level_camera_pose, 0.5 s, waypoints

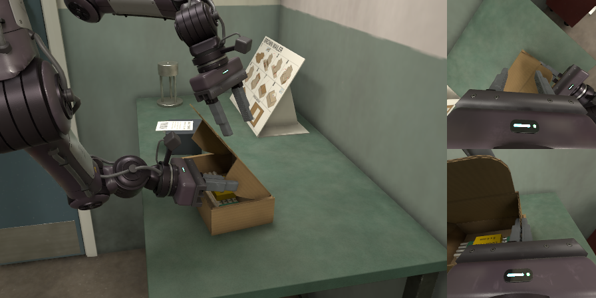R 17 423 720, 92 25 30, 30 3 -95, 2. L 29 309 772, 38 92 -11, -63 17 -76, 58. Base. Camera 532, 0 43 90, 100 -1 0
R504606430592525530530503405002 L507577443538592489437517424058 B500500500

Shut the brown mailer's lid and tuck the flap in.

R504606430592524530530503405000 L508577442538592489436517425058
